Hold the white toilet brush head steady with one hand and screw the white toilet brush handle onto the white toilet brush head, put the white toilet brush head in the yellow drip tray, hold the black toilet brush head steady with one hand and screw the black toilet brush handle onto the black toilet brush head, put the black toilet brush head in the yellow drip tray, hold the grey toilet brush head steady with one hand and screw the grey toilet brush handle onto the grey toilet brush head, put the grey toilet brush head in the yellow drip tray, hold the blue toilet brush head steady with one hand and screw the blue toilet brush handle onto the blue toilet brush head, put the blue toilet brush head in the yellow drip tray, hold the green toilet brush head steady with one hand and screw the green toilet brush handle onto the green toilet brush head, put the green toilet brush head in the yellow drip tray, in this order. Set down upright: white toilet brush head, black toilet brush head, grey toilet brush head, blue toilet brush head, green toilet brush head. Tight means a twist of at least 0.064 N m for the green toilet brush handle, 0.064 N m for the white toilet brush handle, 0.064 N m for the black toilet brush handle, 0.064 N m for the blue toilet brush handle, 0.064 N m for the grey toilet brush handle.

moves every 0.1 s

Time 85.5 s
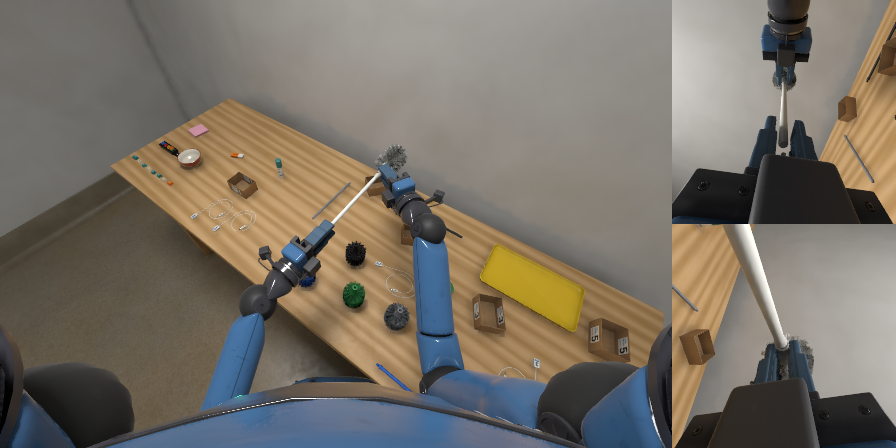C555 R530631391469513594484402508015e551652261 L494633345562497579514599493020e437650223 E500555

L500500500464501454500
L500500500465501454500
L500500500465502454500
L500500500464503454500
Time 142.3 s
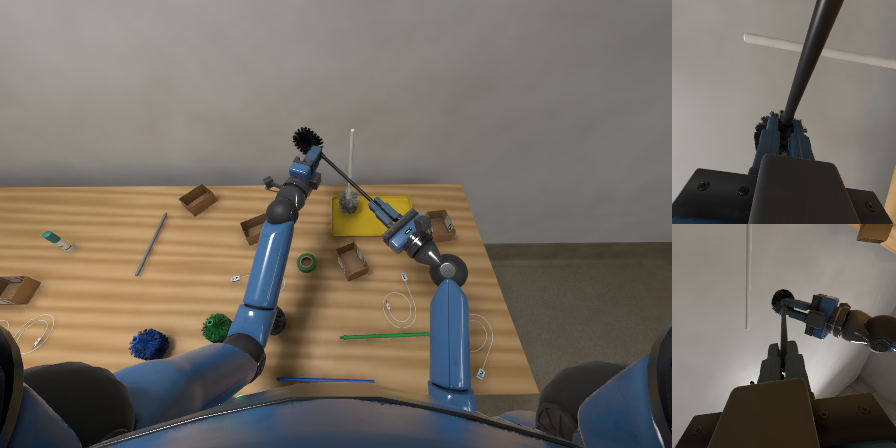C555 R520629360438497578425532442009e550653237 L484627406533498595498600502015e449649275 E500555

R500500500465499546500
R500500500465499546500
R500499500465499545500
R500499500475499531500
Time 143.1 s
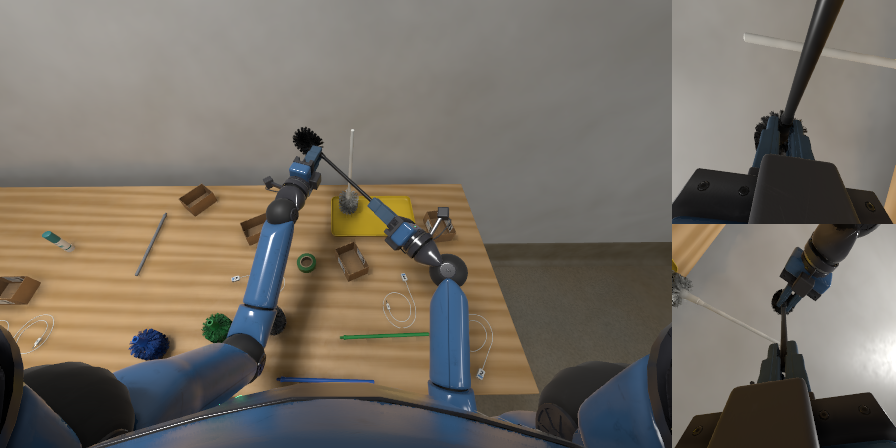C555 R520629360438497578448427456009e550653237 L484627406532498595498600502015e449649275 E500555

R500500500501500500511
hold
hold
hold
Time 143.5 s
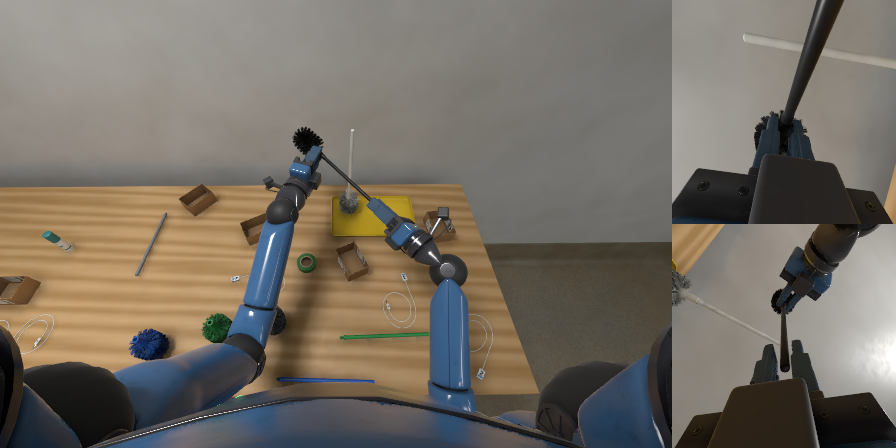C555 R520629360438497578448427456020e550653237 L484627406532498595498600502015e449649274 E500555

hold
R500499499504500494500
R500499499518501477500
R500500500531502461500
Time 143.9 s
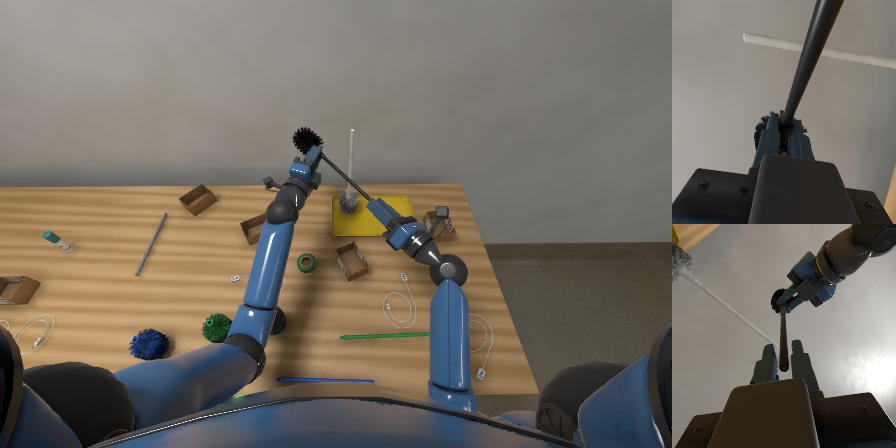C555 R520629360438497579432451445020e550653237 L484627406532498595498600502015e449649274 E500555

R500500500535502455500
R500500500536502454500
R500500500536502455500
R500500500535502455500
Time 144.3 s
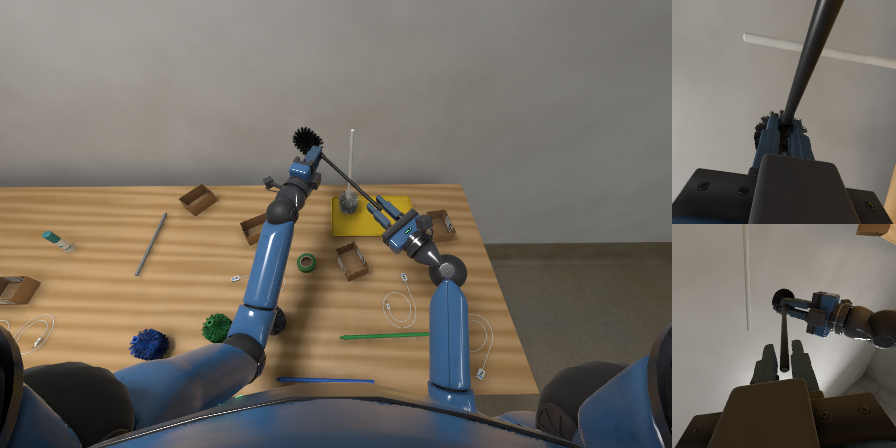C555 R520629360439497579426537444020e550653237 L484627406532498595498600502015e449649274 E500555

R500499499535502454500
R500499499536501454500
R500500500536501454500
R500500500536502455500
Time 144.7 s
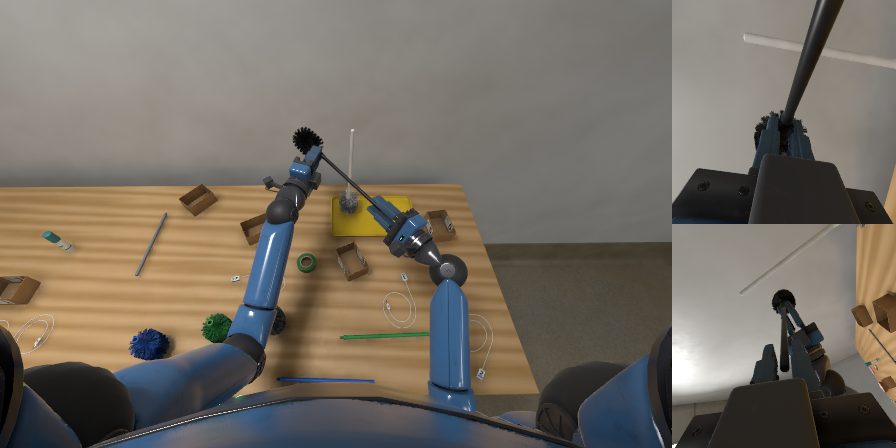C555 R520629360438497579476596485020e550653237 L484627406532498595498600502015e449649274 E500555

R500500500536502455500
R500500500535502454500
R500499500535502454500
R500499499536501454500
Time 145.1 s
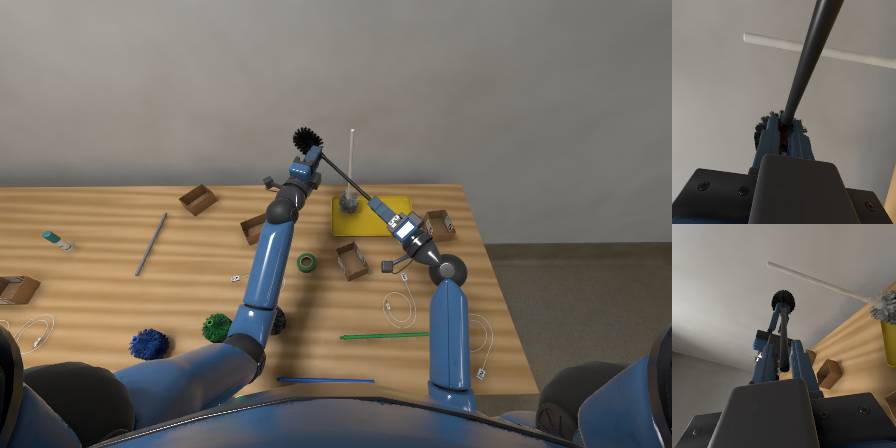C555 R520629360438497579544582537020e550653237 L484627406532498595498600502015e449649274 E500555

R500500499536501454500
R500500500536502455500
R500500500536502455500
R500500500535502454500
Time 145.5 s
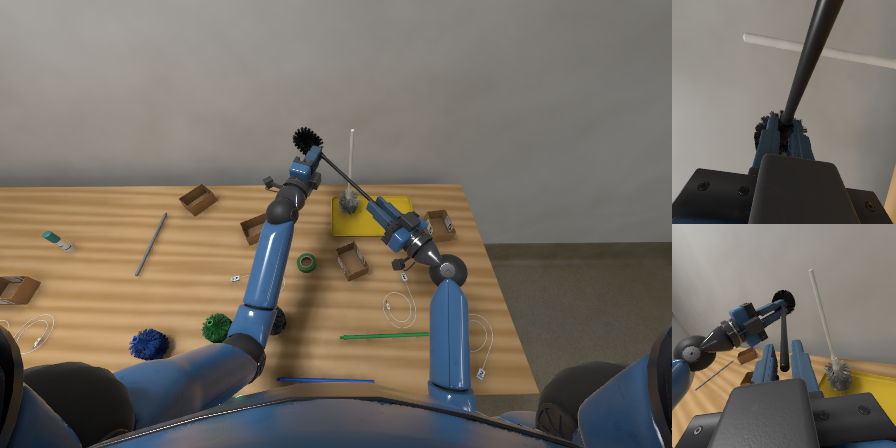C555 R520629360438497578577518561020e550653237 L484627406532498595498600502015e449649274 E500555

R500500500535502454500
R500499500536502455500
R500499500536502455500
R500500499536502454500
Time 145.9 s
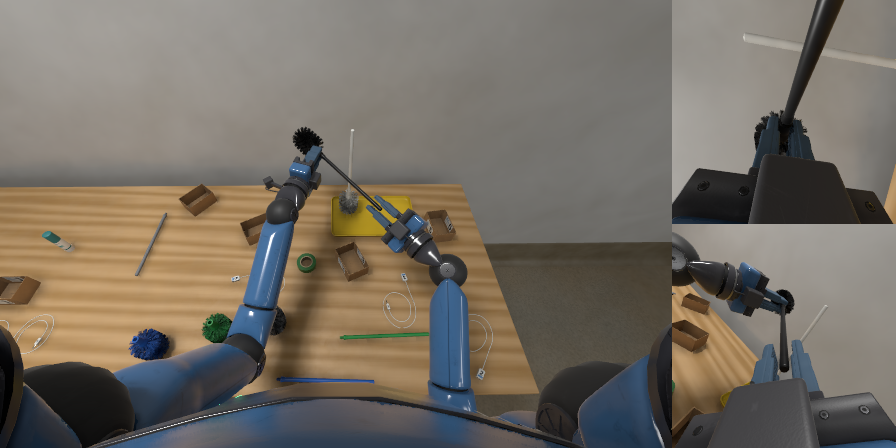C555 R520629360438497579561434545020e550653237 L484627406532498595498600502015e449649274 E500555

R500500499536502454500
R500500500536502455500
R500500500535502455500
R500500500531502460500
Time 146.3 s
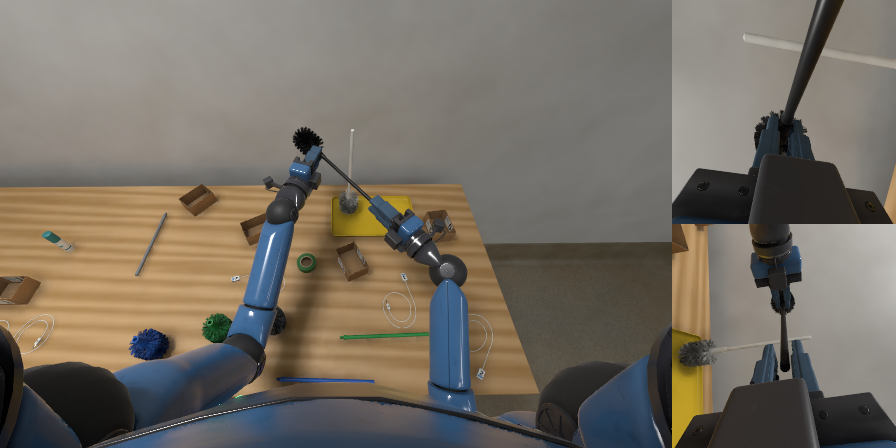C555 R520629360438497579491401489020e550653237 L484627406532498595498600502015e449649274 E500555

R500499500517501478500
R500500499505500494500
hold
R500500500
R500499500500500500480
hold
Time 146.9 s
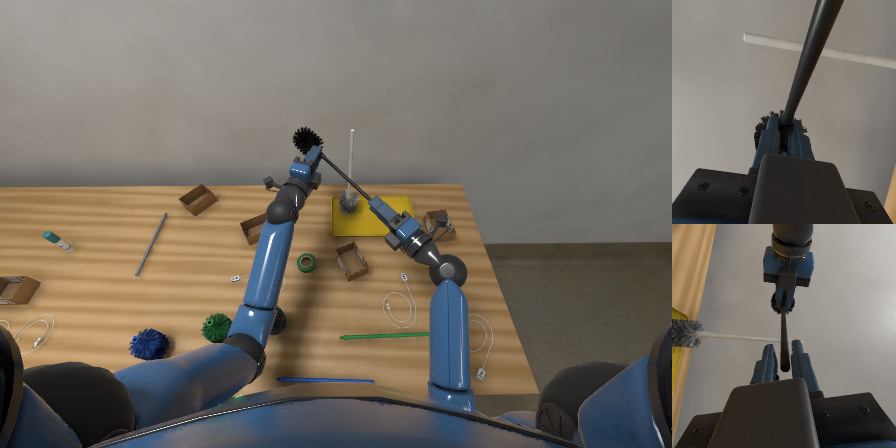C555 R520629360438497579479404479020e550653237 L484627406532498595498600502015e449649274 E500555

hold
hold
hold
hold
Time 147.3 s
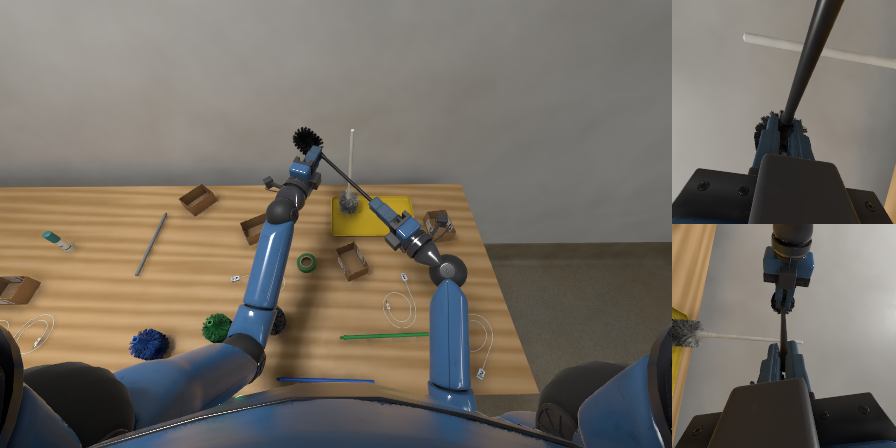C555 R520629360438497579479404480009e550653237 L484627406532498595498600502015e449649274 E500555

R500500500495500506500
R500500500482499523500
R500499500470498539500
R500499500465498545500
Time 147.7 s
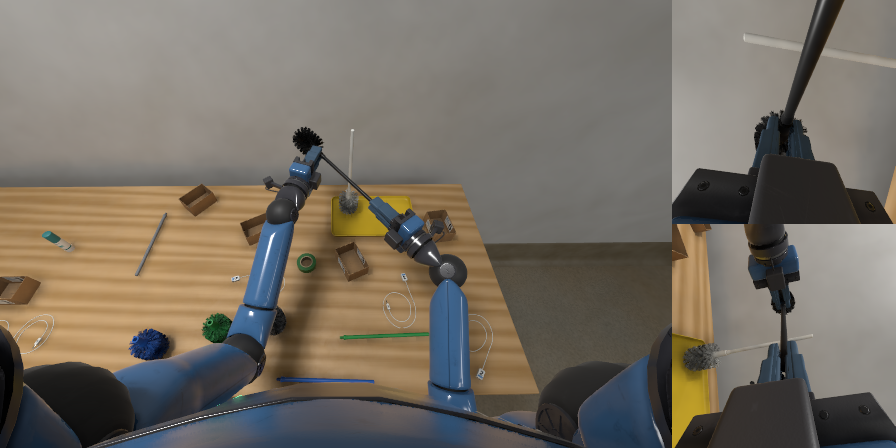C555 R520629360438497579512401505009e550653237 L484627406532498595498600503015e449649274 E500555

R500499500464498546500
R500499500465498546500
R500499500465498546500
R500499500465498546500
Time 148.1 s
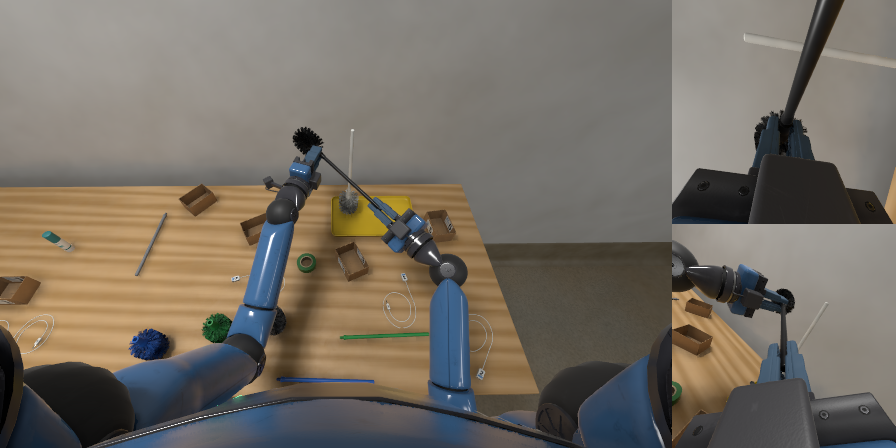C555 R520629360438497579568448552009e550653237 L484627406532498595498600503015e449649274 E500555

R500499500465498546500
R500499500465499546500
R500499500465499546500
R500499500465499546500
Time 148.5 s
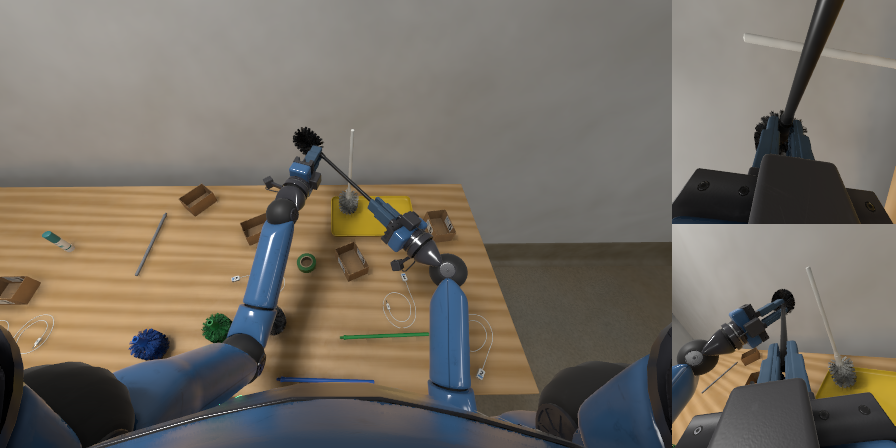C555 R520629360438497579576523561009e550653237 L484627406532498595498600503015e449649275 E500555

R500499500465498546500
R500499500465498546500
R500500500464499546500
R500499500464499546500
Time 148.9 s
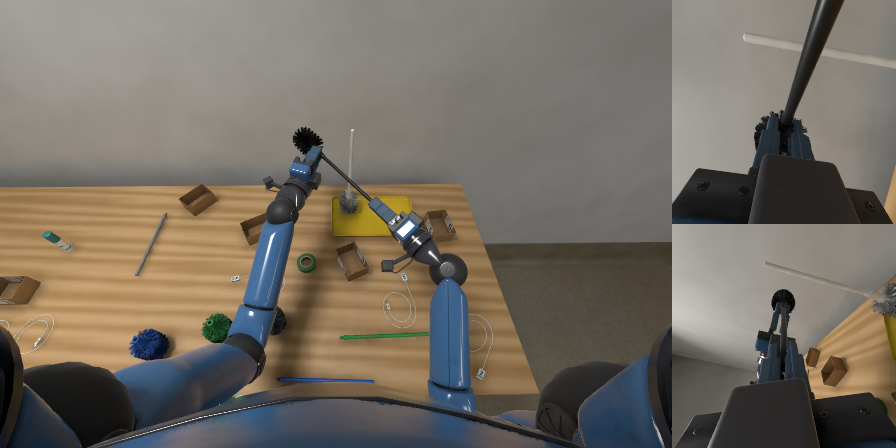C555 R520629360438497578532591528009e550653238 L484627406532498595498600502015e449649274 E500555

R500499500465499545500
R500500500465499545500
R500500500465499546500
R500500500464499546500
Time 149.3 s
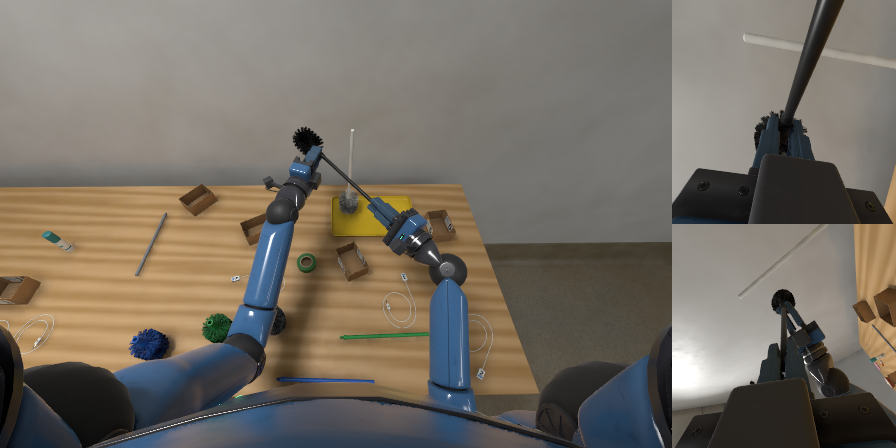C555 R520629360438497578456584469009e550653238 L484627406532498595498600503015e449649275 E500555

R500499500464498546500
R500499500465499546500
R500499500465499546500
R500499500464498546500
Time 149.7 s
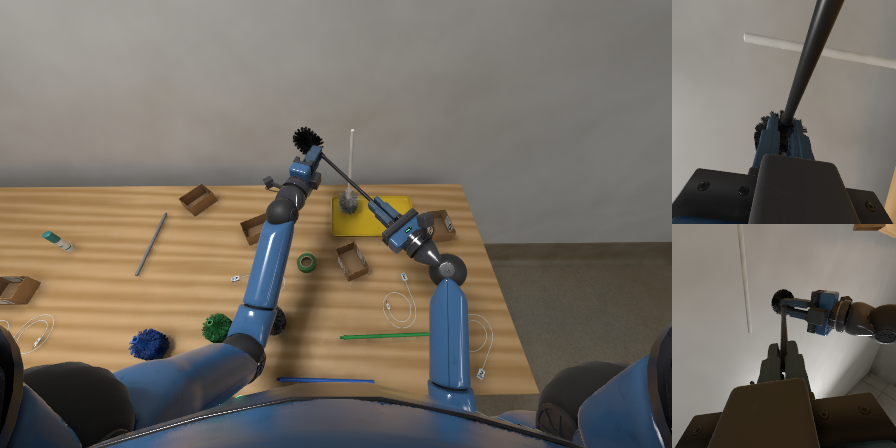C555 R520629360438497579422510439009e550653238 L484627406533498595498600503015e449649275 E500555

R500499500464498546500
R500500500465499546500
R500500500469499540500
R500499500483500522500
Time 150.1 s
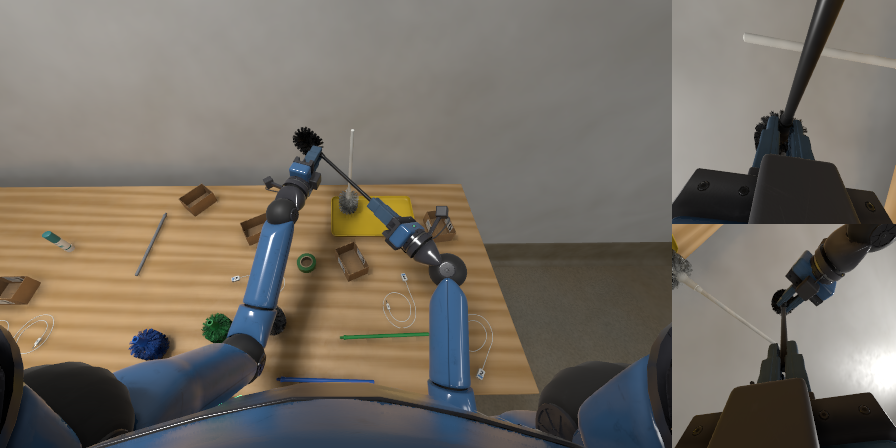C555 R520629360438497578440438450009e550653238 L484627406532498595498600502015e449649274 E500555

R500499500495500506500
hold
hold
R500500500501500500514
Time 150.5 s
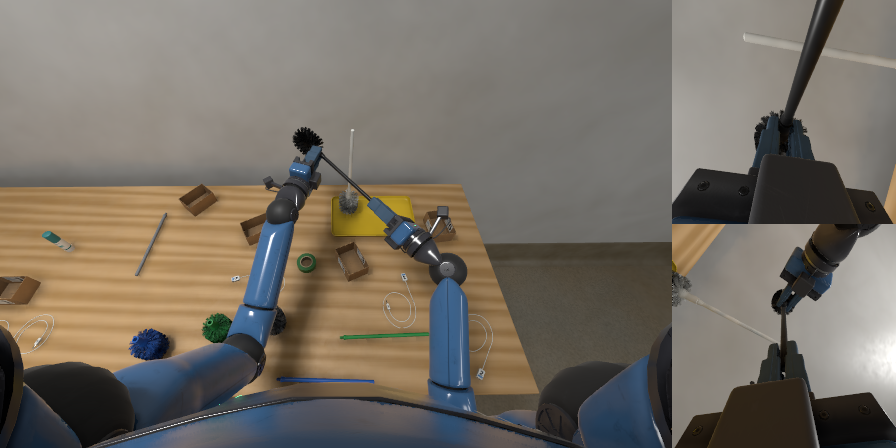C555 R520629360438497578448427456009e550653238 L484627406532498595498600502015e449649275 E500555

R500500499500500500511
hold
hold
R500499500505501494500
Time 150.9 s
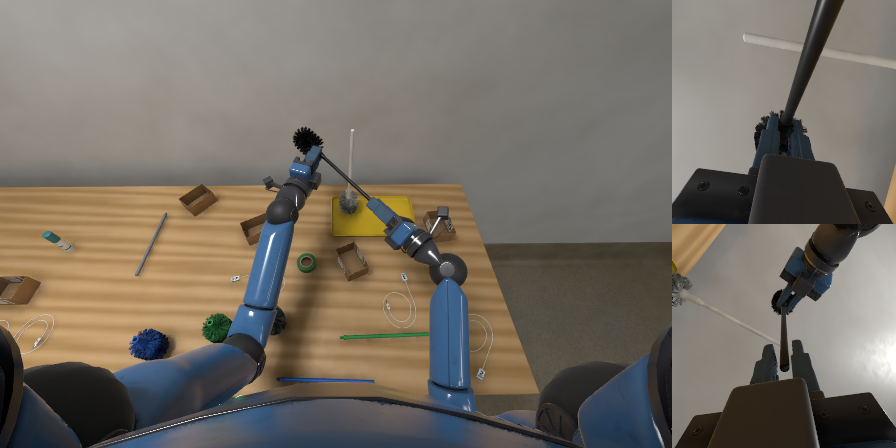C555 R520629360438497578448427456021e550653238 L484627406532498595498600502015e449649274 E500555

R500500500519501477500
R500500500531501461500
R500500500535502456500
R500499500536502455500
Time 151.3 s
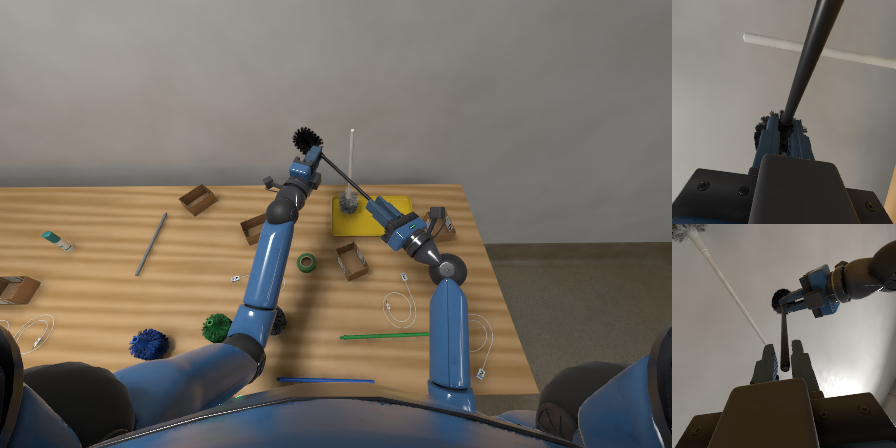C555 R520629360438497579423482439020e550653238 L484627406532498595498600502015e449649274 E500555

R500500500536502454500
R500500500536502454500
R499500499535502454500
R500499499535502455500
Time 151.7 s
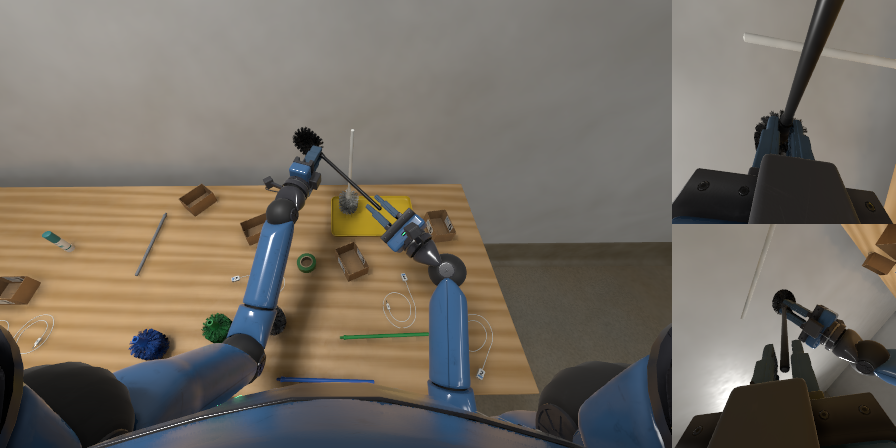C555 R520629361438497579434557451020e550653237 L484627406532498595498600502015e449649274 E500555

R500499500536501455500
R500500500536501454500
R500500500536502454500
R500500500536502454500
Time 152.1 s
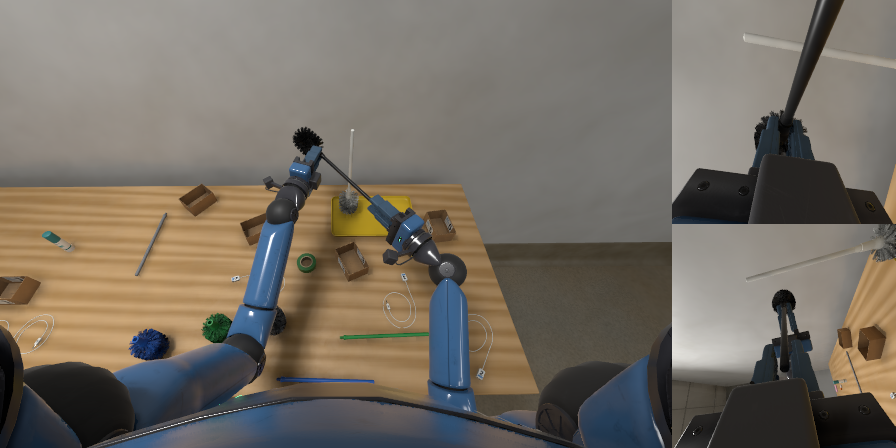C555 R520629360438497579502600506020e550653238 L484627406532498595498600502015e449649274 E500555

R500500499536502454500
R500499499535502455500
R500499500535502455500
R500500500536502454500
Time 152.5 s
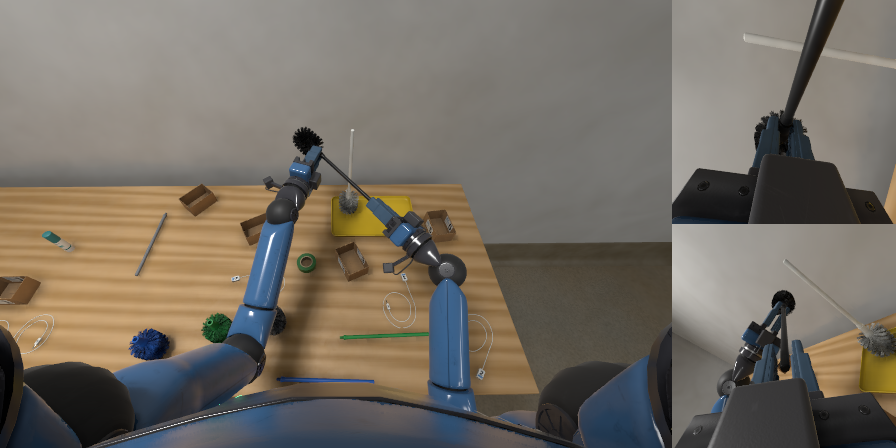C555 R520629360438497579562559551020e550653238 L484627406532498595498600502015e449649275 E500555

R500500500536502454500
R500500500535502454500
R500500500535502454500
R500499499536501455500
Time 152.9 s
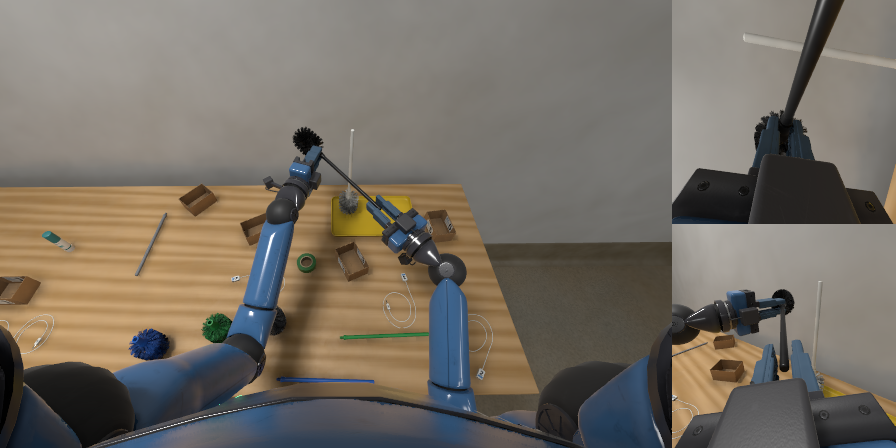C555 R520629360439497579576473559020e550653238 L484627406532498595498600502015e449649274 E500555

R500499499536501455500
R500500500536502454500
R500500500536502454500
R500500500536502455500
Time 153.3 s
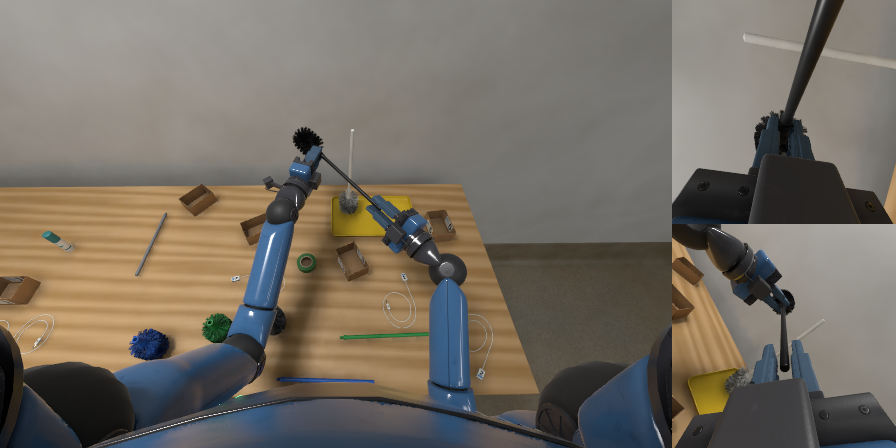C555 R520629360438497578532408522020e550653238 L484627406532498595498600502015e449649274 E500555

R500500500536502455500
R500500500531502460500
R500499499517501478500
R500499499505500494500
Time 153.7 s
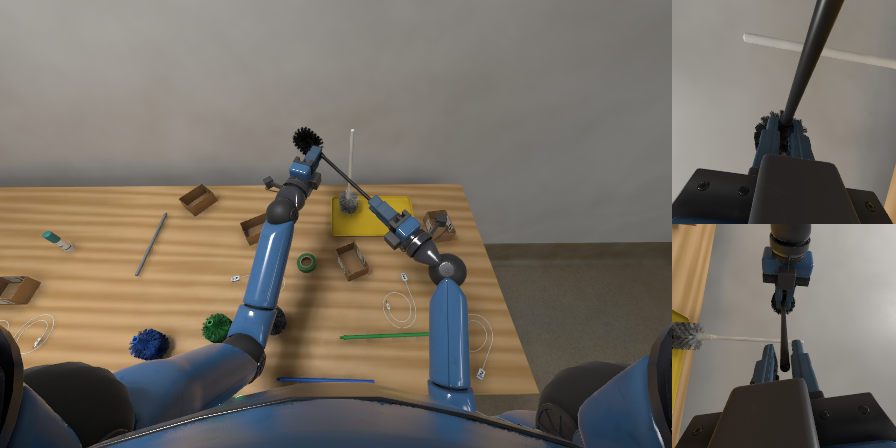C555 R520629360438497579480404480020e550653238 L484627406532498595498600502015e449649274 E500555

hold
R500500500500500500500
R500500500500500500480
hold
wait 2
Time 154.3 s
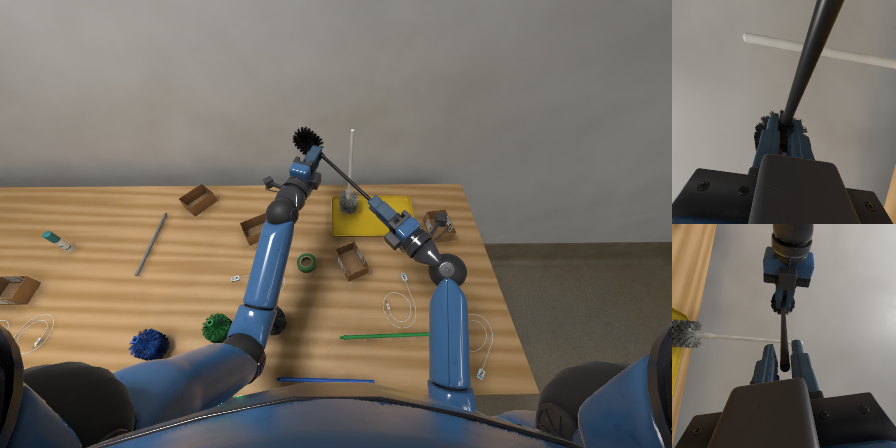C555 R520629360438497578479404480020e550653238 L484627406532498595498600502015e449649274 E500555

hold
hold
R500499500495500506500
R500499500482499523500
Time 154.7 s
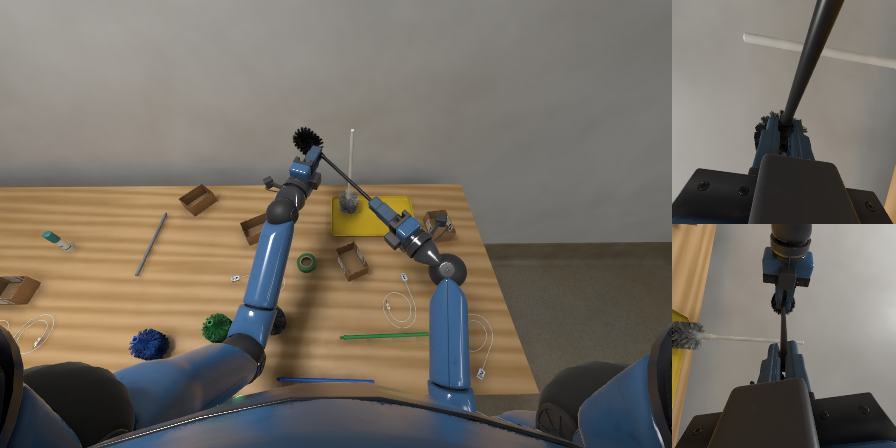C555 R520629360438497579483403483009e550653238 L484627406532498595498600502015e449649274 E500555

R500500500470499539500
R500500500465498545500
R500499500464498546500
R500499500464498545500
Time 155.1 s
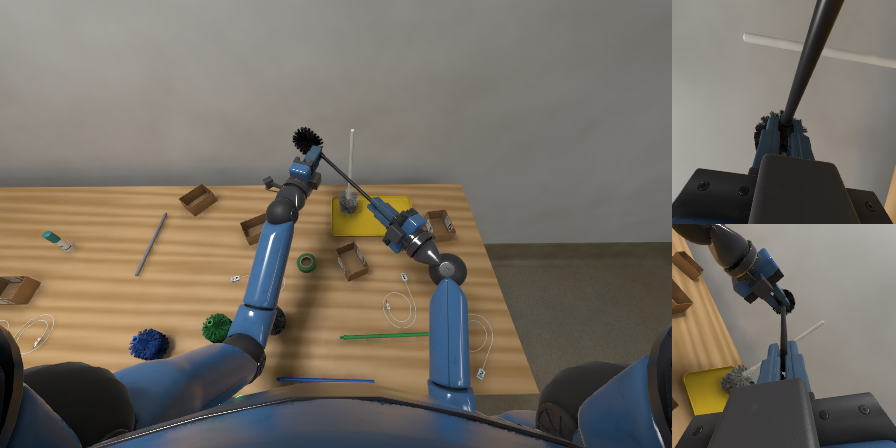C555 R520629361438497578544416532009e550653238 L484627406532498595498600503015e449649274 E500555

R500499500465499545500
R500499500465499546500
R500499500464498546500
R500499500465498546500
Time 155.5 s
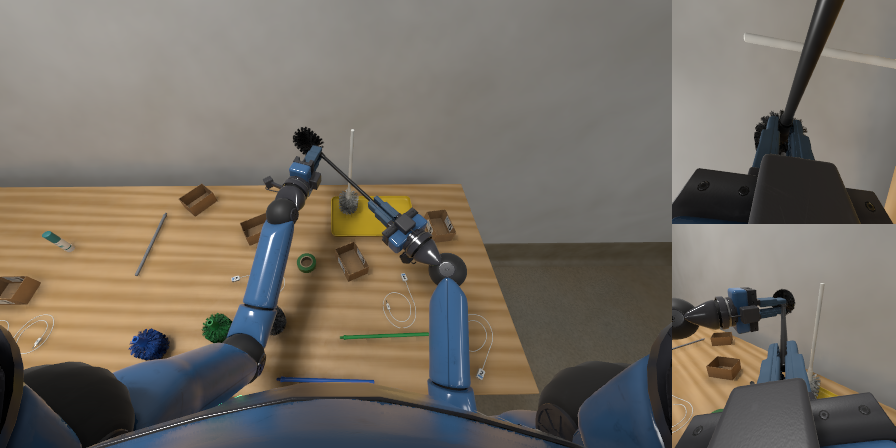C555 R520629361438498578578490562009e550653238 L484627406532498595498600502015e449649275 E500555

R500500500465499546500
R500500500464499546500
R500499500465499546500
R500499500465499546500
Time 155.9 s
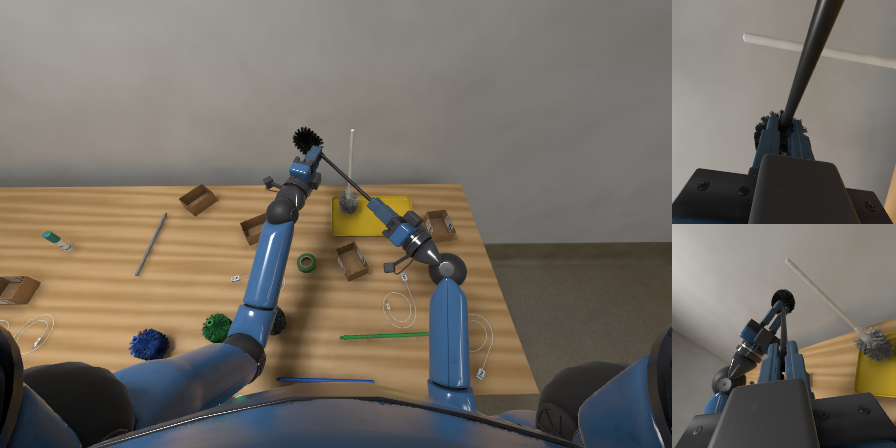C555 R520629361438497579554571545009e550653238 L484627406532498595498600502015e449649275 E500555

R500499500464498546500
R500499500464498546500
R500500500465499545500
R500500500465499546500
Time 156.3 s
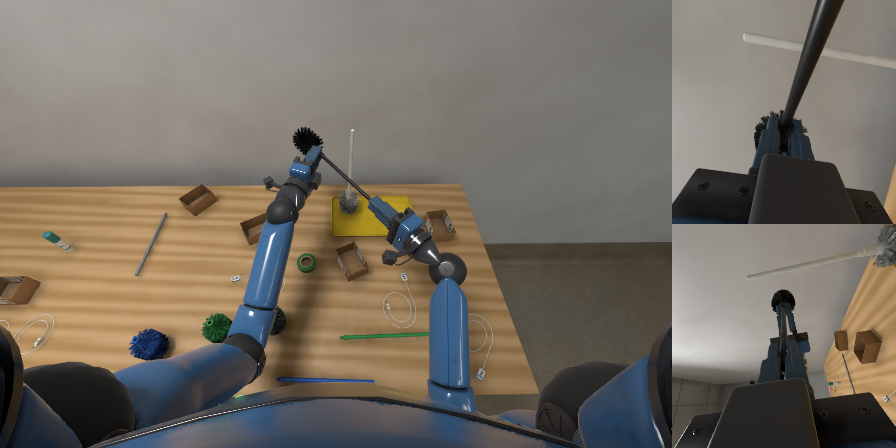C555 R520629361438497578489599495009e550653238 L484627406532498595498600502015e449649274 E500555

R500499500465499546500
R500499500465498546500
R500499500465498546500
R500499500464499546500
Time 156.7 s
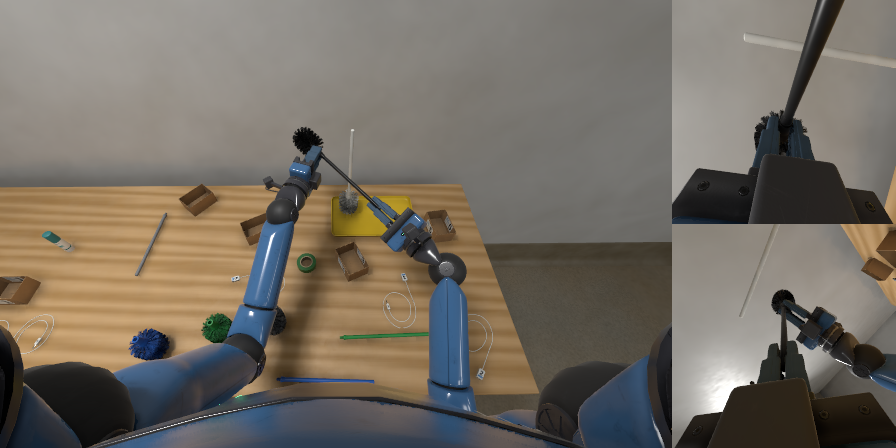C555 R520629361438497578437562453009e550653238 L484627406532498595498600503015e449649275 E500555

R500499500464499546500
R500500500465499546500
R500500500465499546500
R500499500465499546500
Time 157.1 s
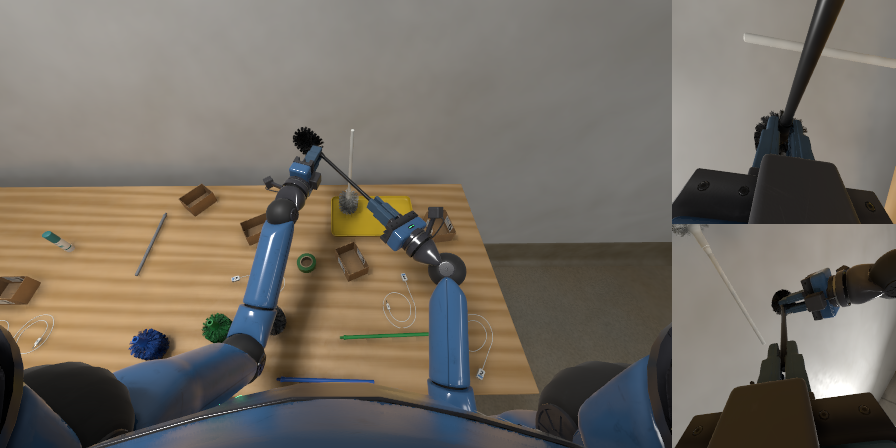C555 R519629361438497578427466441009e551653238 L484627406532498595498600503015e449649275 E500555

R500499500469499540500
R500499500483499522500
R500499500495500507500
hold
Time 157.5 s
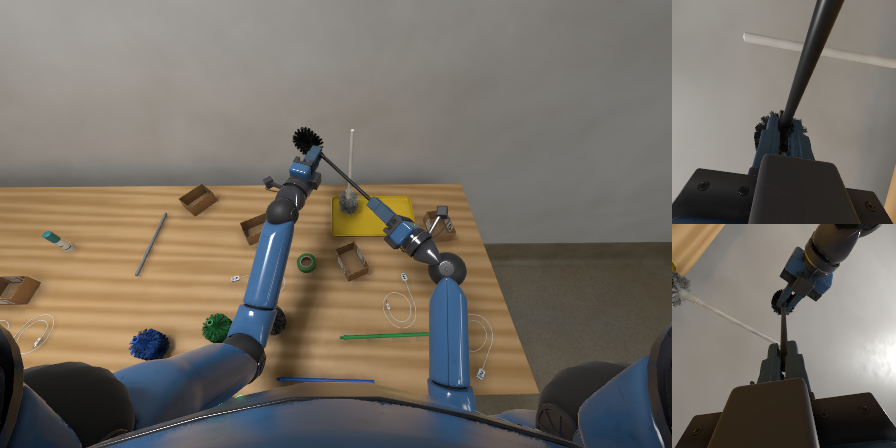C555 R519629361438497578448427456009e550653238 L484627406532498595498600502015e449649274 E500555

hold
R500500500501500500515
R500500500501500500511
hold
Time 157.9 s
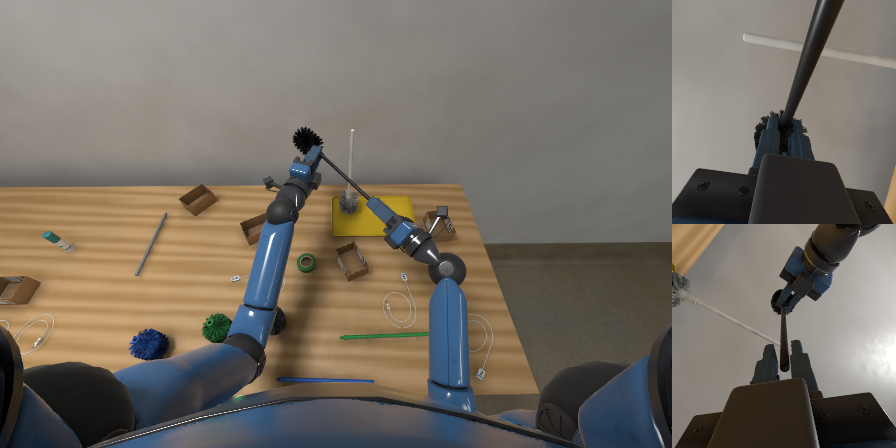C555 R519629361438497578448427456024e550653238 L484627406532498595498600502015e449649274 E500555

hold
R500500499504501494500
R500500499518501477500
R500499500531501461500
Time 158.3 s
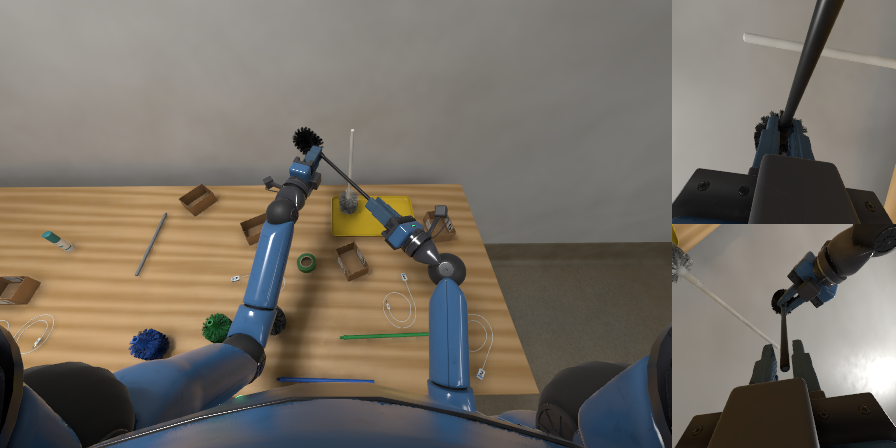C555 R519629361438497579437442448022e550653238 L484627406532498595498600502015e449649274 E500555

R500499500535502455500
R500500500536502455500
R500500500536502455500
R500499500536502454500
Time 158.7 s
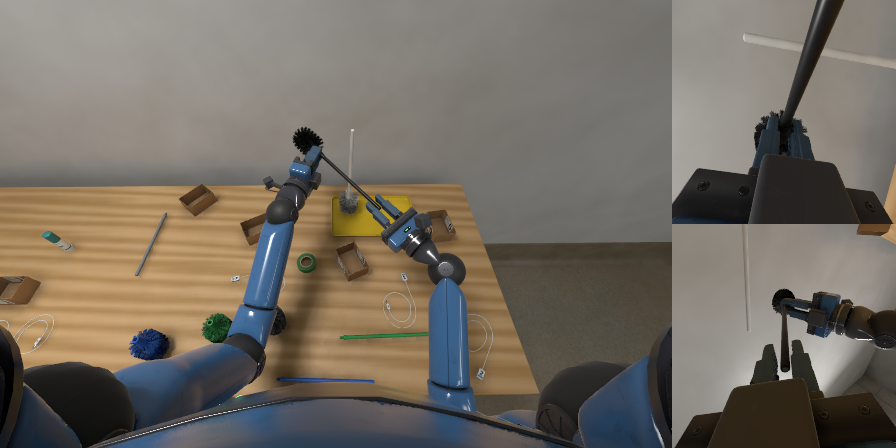C555 R519629361438497579426537444020e550653238 L484627406532498595498600502015e449649274 E500555

R500499499535502454500
R500500500535502455500
R500500500536501455500
R500499500536501455500
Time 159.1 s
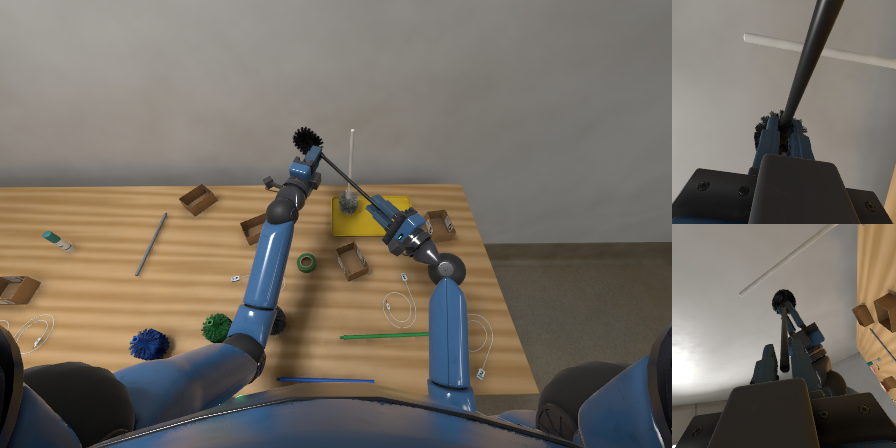C555 R519629361438497578475596485020e551653238 L484627406532498595498600502015e449649275 E500555

R500500500535502455500
R500500499535502454500
R500500499536502454500
R500500500536502455500
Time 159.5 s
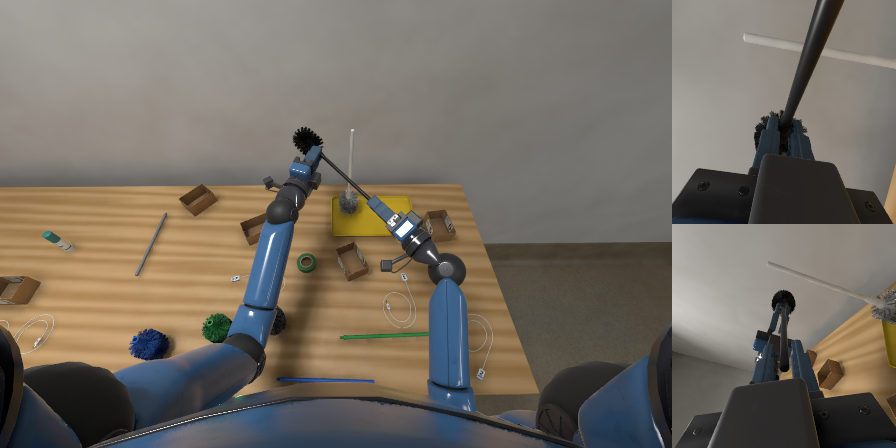C555 R519629361438497579543582537020e551653238 L484627406532498595498600502015e449649274 E500555

R500500500535502455500
R500499500535502454500
R500499500536502454500
R500499500536501455500
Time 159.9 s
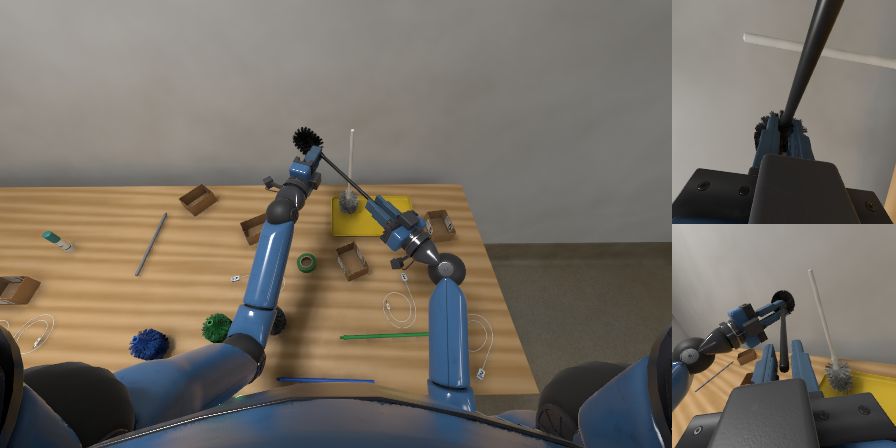C555 R519629361438497579578508562020e551653238 L484627406532498595498600502015e449649274 E500555

R500500499535501455500
R500500499535502454500
R500500500536502454500
R500500500536502455500
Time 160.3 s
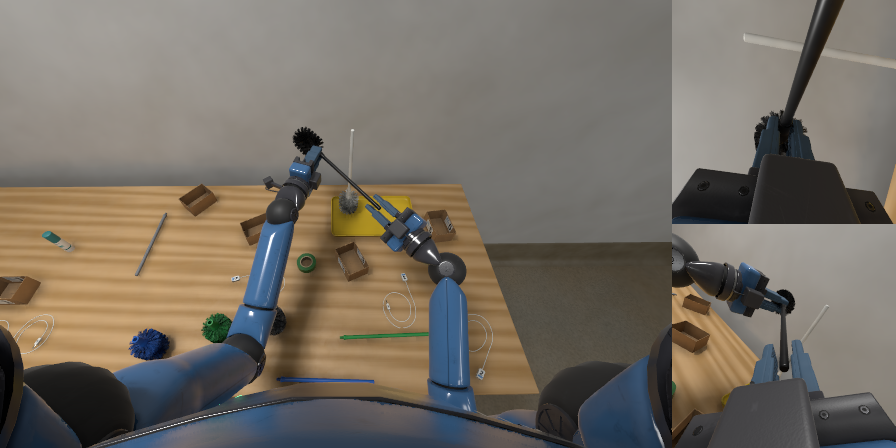C555 R519629361438497578561435546020e550653238 L484627406532498595498600502015e449649274 E500555

R500500500536502455500
R500500499536502455500
R500499500536502455500
R500499500531502460500
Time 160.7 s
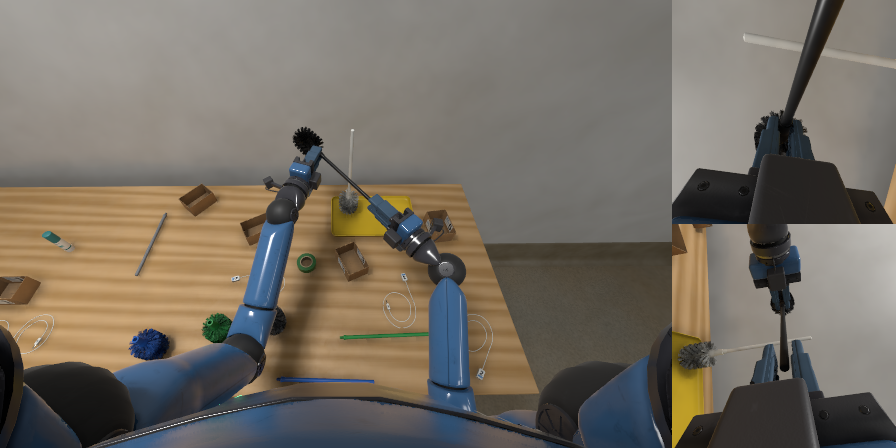C555 R519629361438497579492401490020e550653238 L484627406532498595498600502015e449649274 E500555

R500500500517501478500
R500500499505500494500
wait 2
R500500500500500500480
hold
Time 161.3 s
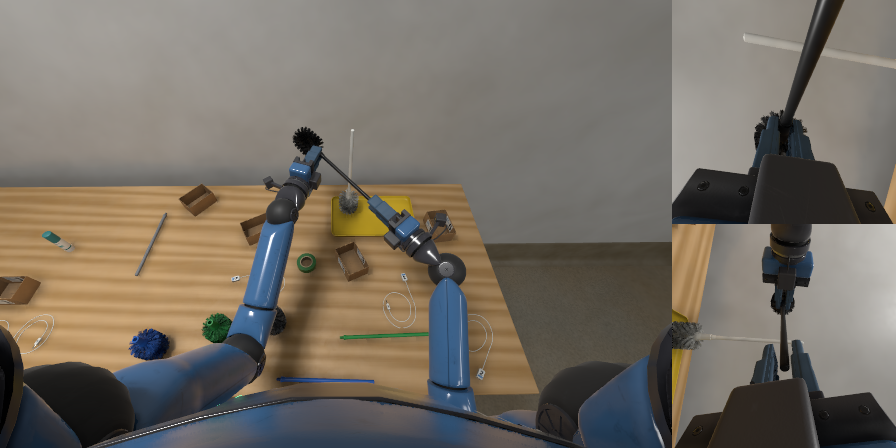C555 R519629361438497579480404480020e550653238 L484627406532498595498600502015e449649274 E500555

hold
hold
hold
hold
